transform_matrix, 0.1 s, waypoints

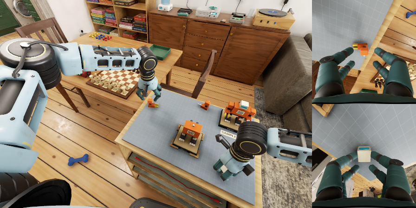R 329 -203 36, -11 -9 -99, 63 -78 0, 25, tips 18 -20 131, 19 21 131, -19 20 130, -19 -19 130. L 566 173 114, 14 2 -99, -14 99 0, 46, tips 18 31 131, 19 -31 131, -19 -31 131, -19 31 131. Base. Camera 130 20 577, 64 17 -75, 26 -97 0
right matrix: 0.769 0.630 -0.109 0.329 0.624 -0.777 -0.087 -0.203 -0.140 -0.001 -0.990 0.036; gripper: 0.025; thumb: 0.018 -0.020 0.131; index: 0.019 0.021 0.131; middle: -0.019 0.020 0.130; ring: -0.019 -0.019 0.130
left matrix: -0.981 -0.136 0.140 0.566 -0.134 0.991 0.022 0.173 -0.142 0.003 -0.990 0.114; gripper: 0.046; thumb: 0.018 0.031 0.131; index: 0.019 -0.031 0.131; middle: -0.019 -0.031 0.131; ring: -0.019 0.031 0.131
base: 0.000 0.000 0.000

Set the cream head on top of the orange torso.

right matrix: 0.774 0.623 -0.110 0.329 0.617 -0.782 -0.085 -0.203 -0.139 -0.002 -0.990 0.033; gripper: 0.007; thumb: 0.018 0.005 0.118; index: 0.019 -0.015 0.110; middle: -0.019 -0.015 0.110; ring: -0.019 0.015 0.110
left matrix: -0.981 -0.136 0.140 0.566 -0.134 0.991 0.022 0.173 -0.141 0.003 -0.990 0.114
base: 0.000 0.000 0.001
